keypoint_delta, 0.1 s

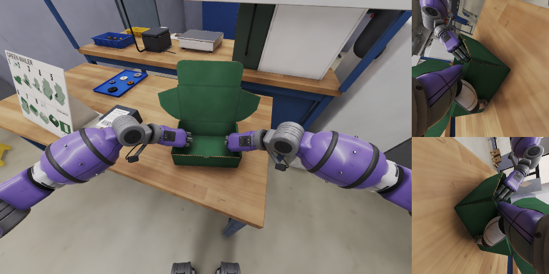R 116 452 332, 2 82 58, -100 3 0, 5, tips 14 34 125, 21 54 125, 4 53 125, -13 53 122. L -105 445 348, 1 81 58, -100 -4 8, 20, tips 16 -32 123, 21 -68 125, 5 -66 124, -13 -63 122. Base. Head 0 50. Camera 476, 0 77 64, 100 0 0

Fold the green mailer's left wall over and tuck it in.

R502508499496497503505497503t501512496i500494498m500496498r501499499 L499499500520500500487499502t502474489i499518495m500508498r500501500 B500500500
